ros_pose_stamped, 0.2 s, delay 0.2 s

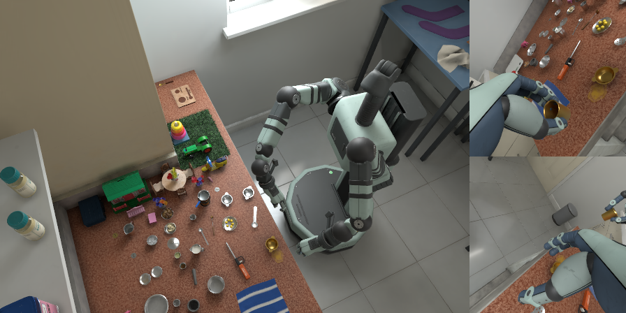R 444 154 116, 0 0 -100, -42 91 0, 68, tips 13 -1 105, 20 80 105, 5 79 105, -8 34 56. L 412 394 192, 0 0 -100, -100 1 0, 19, tips 13 -21 105, 20 -53 106, 5 -53 105, -8 -35 50. Base. Camera 743 707 1557, -11 -48 -87, -97 25 -1
right_pose: {position: {x: 0.4439, y: 0.1541, z: 0.1157}, orientation: {x: 0.217, y: -0.976, z: 0.002, w: 0.003}}
right_gripper: {position: 0.0679}
right_thumb: {thumb_x: 0.0127, thumb_y: -0.0009, thumb_z: 0.1047}
right_index: {index_x: 0.0198, index_y: 0.0799, index_z: 0.1055}
right_middle: {middle_x: 0.0053, middle_y: 0.0794, middle_z: 0.1053}
right_ring: {ring_x: -0.0083, ring_y: 0.0337, ring_z: 0.0555}
left_pose: {position: {x: 0.4124, y: 0.3942, z: 0.1918}, orientation: {x: 0.704, y: -0.710, z: 0.000, w: 0.001}}
left_gripper: {position: 0.0192}
left_thumb: {thumb_x: 0.0129, thumb_y: -0.0213, thumb_z: 0.1048}
left_index: {index_x: 0.0200, index_y: -0.0534, index_z: 0.1056}
left_middle: {middle_x: 0.0052, middle_y: -0.0526, middle_z: 0.1049}
left_ring: {ring_x: -0.0084, ring_y: -0.0350, ring_z: 0.0495}
base: {forward: 0.0000, left: 0.0000, turn_left: 0.000}

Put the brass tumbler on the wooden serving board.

right_pose: {position: {x: 0.4431, y: 0.1557, z: 0.1161}, orientation: {x: 0.217, y: -0.976, z: 0.002, w: 0.002}}
right_gripper: {position: 0.0681}
right_thumb: {thumb_x: 0.0128, thumb_y: -0.0009, thumb_z: 0.1048}
right_index: {index_x: 0.0198, index_y: 0.0799, index_z: 0.1054}
right_middle: {middle_x: 0.0051, middle_y: 0.0800, middle_z: 0.1052}
right_ring: {ring_x: -0.0083, ring_y: 0.0338, ring_z: 0.0563}
left_pose: {position: {x: 0.4114, y: 0.3956, z: 0.1919}, orientation: {x: 0.704, y: -0.710, z: 0.001, w: 0.001}}
left_gripper: {position: 0.0041}
left_thumb: {thumb_x: 0.0135, thumb_y: -0.0274, thumb_z: 0.1037}
left_index: {index_x: 0.0193, index_y: -0.0494, index_z: 0.1045}
left_middle: {middle_x: 0.0052, middle_y: -0.0513, middle_z: 0.1041}
left_ring: {ring_x: -0.0084, ring_y: -0.0350, ring_z: 0.0494}
base: {forward: 0.0762, left: 0.0376, turn_left: 0.176}
